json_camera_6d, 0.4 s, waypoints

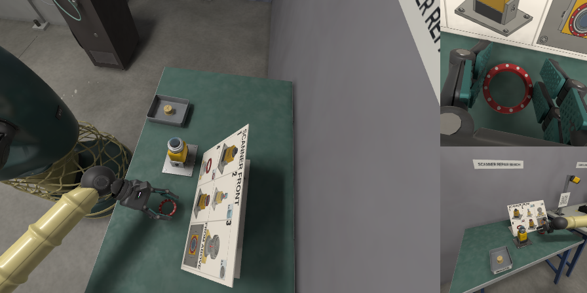R -178 204 731, 71 46 53, -24 87 -43, 58. Camera 813, 2 -45 -89
{"arm": {"position": [-0.178, 0.204, 0.731], "rotation": [0.663, -0.180, -0.727, -0.241, 0.868, -0.435], "gripper": 0.058}}

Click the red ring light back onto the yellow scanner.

{"arm": {"position": [-0.164, 0.061, 0.674], "rotation": [0.681, -0.290, -0.672, -0.060, 0.893, -0.447], "gripper": 0.046}}
